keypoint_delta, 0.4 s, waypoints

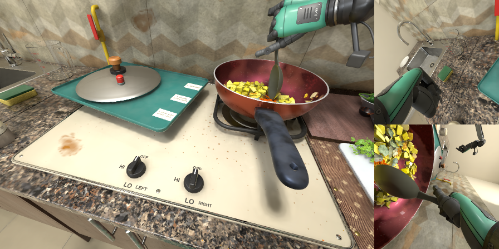R 235 103 496, -3 47 88, -100 0 -4, 0, tips 63 97 79, 23 46 57, 5 45 53, -13 43 50, -29 45 65. L -517 107 399, 0 100 -2, 70 -2 -71, 0, tips 21 -44 81, 18 -48 124, 6 -44 74, -10 -40 66, -22 -38 60. Base. Head 0 24. Camera 304, 0 65 76, 100 0 0

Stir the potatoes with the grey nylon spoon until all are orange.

Rt501499501i500501499m500502500r500501499l500501500 L500500500t500499500i499500499m500500500r500500500l500500500 B500500500
